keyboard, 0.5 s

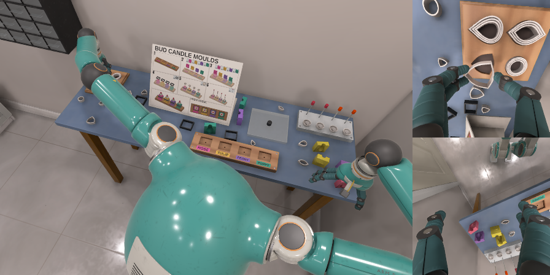R 427 718 284, 0 100 0, -77 0 64, 126, tips 0 -75 146, 12 74 147, -12 74 147. L -470 854 904, 2 100 0, 23 0 97, 42, tips 0 30 145, 12 -29 147, -12 -29 146. Base. Camera 929, 2 83 56, 100 -3 0

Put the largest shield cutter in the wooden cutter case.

L> a7 f25 w5 x15
